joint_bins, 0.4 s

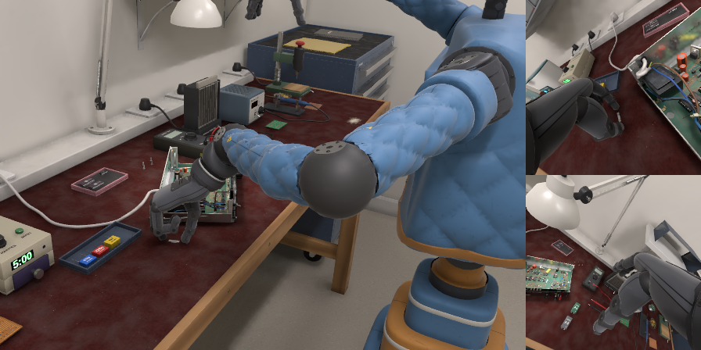R joints 118 10 -74 91 -104 103 -102, 498 19 375, 0 0 -100, 100 0 0, 96, tips 17 -13 122, 29 106 124, 6 107 125, -18 107 121. L joints 65 72 -78 114 37 -71 83, 506 409 17, 0 0 -100, -87 -50 0, 14, tips 17 -25 124, 25 -68 125, 6 -44 75, -13 -40 67. Torso joints 345. Camera 31 1116 546, 36 -83 -42, -90 -42 7

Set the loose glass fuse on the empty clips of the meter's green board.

128 128 128 128 128 128 128 255 128 128 128 128 128 128 128 128 128 128 128 128 128 128 129 128 130 127 128 11 128 124 128 128 132 128 128 128 128 128 128 128 128
